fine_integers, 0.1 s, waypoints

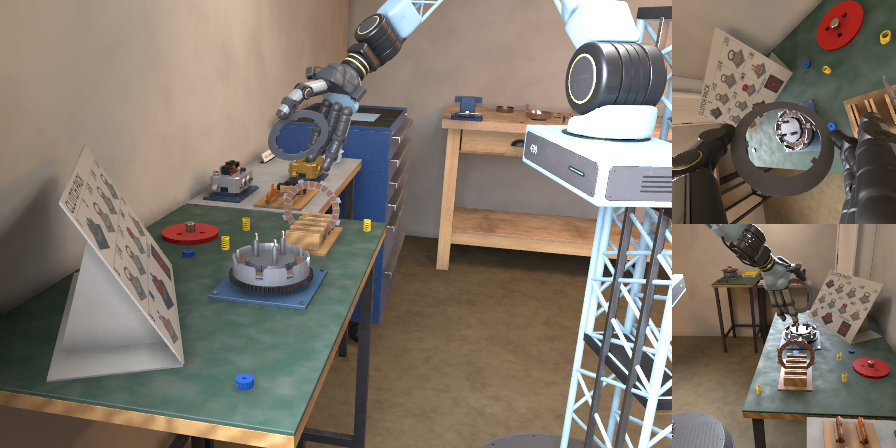R 644 -154 1129, 60 38 -70, -42 -59 -69, 127, tips 0 -77 176, 30 106 172, 0 74 178, -30 95 176. Base. Camera 664 1191 1353, -7 -95 -30, -100 6 3
64388,-15412,112852,-22743,8708,-6100,12721,0,-7694,17593,3034,10595,17165,0,7356,17823,-3034,9486,17639,0,0,0

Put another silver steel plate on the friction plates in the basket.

66197,-10732,111094,-23429,5499,-8230,11252,0,-6126,17813,3034,10799,17064,0,4815,17946,-3034,9566,17587,-3,-1,2
